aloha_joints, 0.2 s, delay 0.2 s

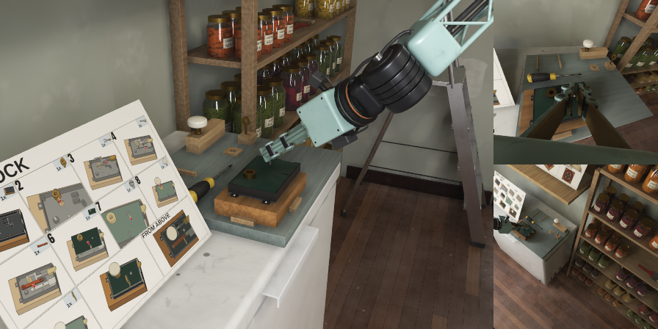R joints -43 49 83 -72 47 -65, 938 518 124, 73 -27 -63, -34 -94 1, 7. Torso joints 49. Camera 592 1430 559, 37 -82 -43, -91 -41 0
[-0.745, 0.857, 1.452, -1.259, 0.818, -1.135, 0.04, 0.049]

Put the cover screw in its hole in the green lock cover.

[-0.740, 0.853, 1.457, -1.253, 0.805, -1.133, 0.00, 0.049]
